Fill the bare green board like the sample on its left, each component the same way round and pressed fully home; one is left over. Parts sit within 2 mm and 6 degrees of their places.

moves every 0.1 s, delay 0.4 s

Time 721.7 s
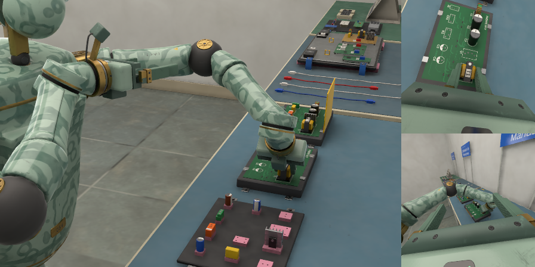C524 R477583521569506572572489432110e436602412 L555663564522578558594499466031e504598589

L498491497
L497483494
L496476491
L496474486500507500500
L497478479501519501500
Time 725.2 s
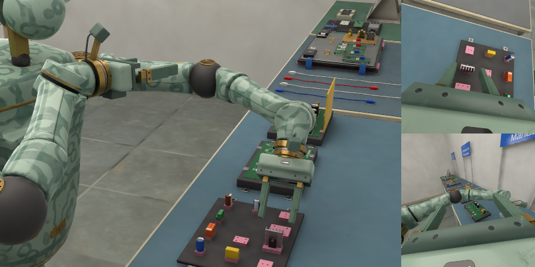C524 R477583521569506572572489432110e436602412 L539657494478576439406500534052e505610583

L499503499
L499507498
L498513496
L497517494
L498515494
L498510496
hold
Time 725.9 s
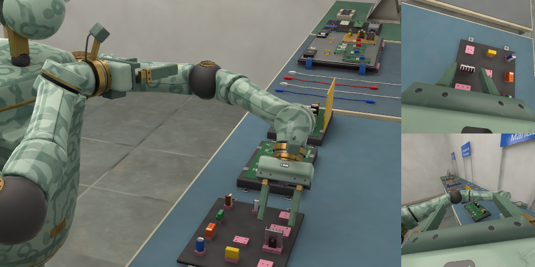C524 R477583521569506572572489432110e436602412 L539659493478576439406500535052e505612582

L499501500500500500460
L500499500500500500460
L500499500500500500462
hold
hold
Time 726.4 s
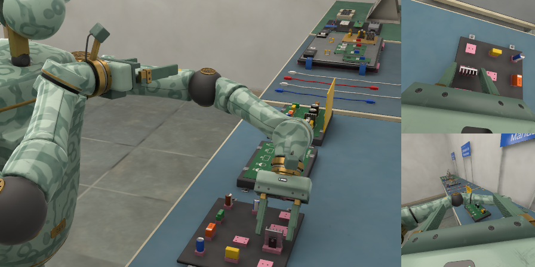C524 R477583521569506572572489432110e436602412 L538665491478576439406500535052e505615580

L499493500
L500486502500498500500
L503477508500490500500
L506473516500481500500
L509476523500473500500
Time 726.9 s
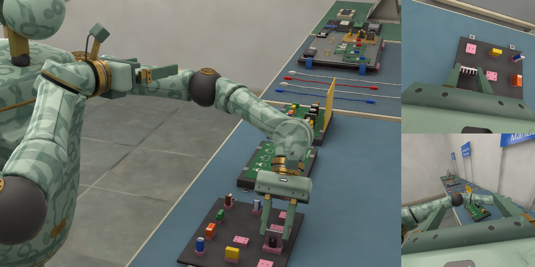C524 R477583521569506572572489432110e436602412 L538665491478576439406500534035e505615580

L511484528500467500500
L511491530500465501500
L511494530499465501500e491479532
L511496531500464500500e491477524
L511497532500464500500e492481518
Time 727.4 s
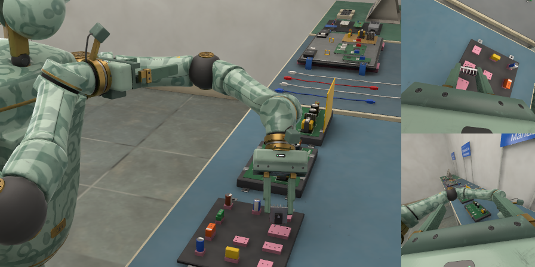C524 R477583521569506572572489432110e436602412 L542654498498577436400500503035e505608592

L511497533500464501500e493488515
L511497534500463501500e495492510
L511496534500463500500e497492504
L510496535500463500500e498489500
L509496535501463500500
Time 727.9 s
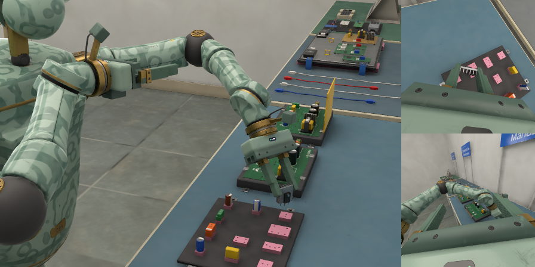C524 R477583521569506572572489432110e436602412 L548651515538576447419500442035e500598609

L508497536501463500500
L507497536501463501500
L507497536500463501500
L506496536501463500500
L505496536501463500500
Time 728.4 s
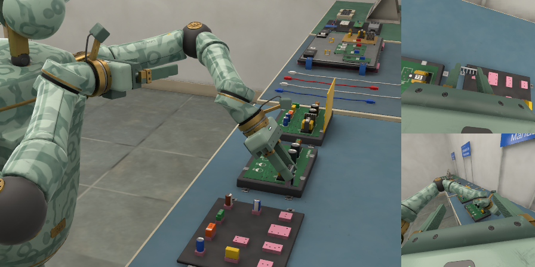C524 R477583521569506572572489432110e436602412 L554650533562576481472499404035e498593612

L503497535501463501500
L503497536500463501500
L502496535500463500500
L501498534500464500500
L500503533501464501500
